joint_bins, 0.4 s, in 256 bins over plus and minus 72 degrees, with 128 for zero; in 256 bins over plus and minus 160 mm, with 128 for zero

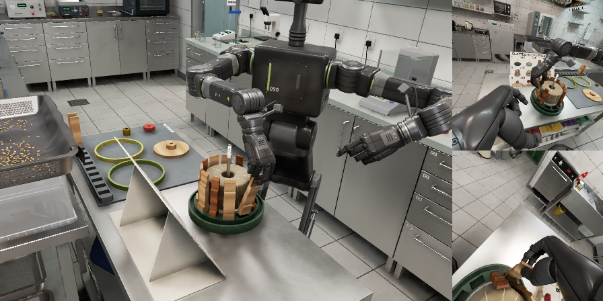R joints 88 2 -83 61 84 -71 0, 535 91 189, -11 -20 -97, 52 83 -22, 3, tips 14 38 125, 23 57 125, 5 57 126, -10 43 56, -22 42 50. L joints 83 75 -75 87 138 -71 -8, 431 317 292, -35 -62 -70, -87 49 0, 43, tips 15 -7 124, 15 -86 125, 6 -44 74, -10 -40 66, -22 -39 59. Torso joints 369. Base. Camera 1427 405 741, -81 -38 -45, -45 89 5

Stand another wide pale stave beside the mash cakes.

127 128 128 129 128 128 124 0 128 128 128 128 128 128 128 128 128 128 128 128 128 128 128 128 128 128 128 128 128 128 113 128 128 128 128 128 128 128 128 128 128 128 128 128 128 128 128 128 128 128
